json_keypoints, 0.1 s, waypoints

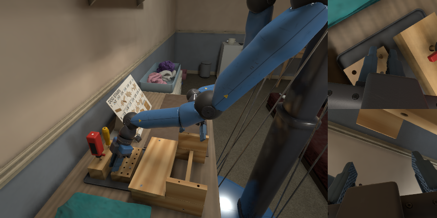R 309 140 232, -5 95 -31, -85 -20 -50, 94. L 632 252 88, 32 38 -87, 76 -65 -1, 20. Base. Camera 325 693 681, 16 -84 -52, -98 -19 0
{"right": {"points": [314.4, 26.3, 269.2, 357.2, 151.8, 260.6, 260.8, 129.0, 204.1]}, "left": {"points": [593.7, 206.1, 191.7, 647.1, 239.4, 87.7, 616.9, 265.1, 87.9]}, "base": [0.0, 0.0, 0.000]}

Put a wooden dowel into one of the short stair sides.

{"right": {"points": [314.2, 26.5, 269.0, 357.0, 152.0, 260.4, 260.6, 129.2, 203.9]}, "left": {"points": [593.7, 205.7, 183.4, 647.3, 238.9, 79.4, 617.1, 264.6, 79.6]}, "base": [0.0, 0.1, 0.000]}
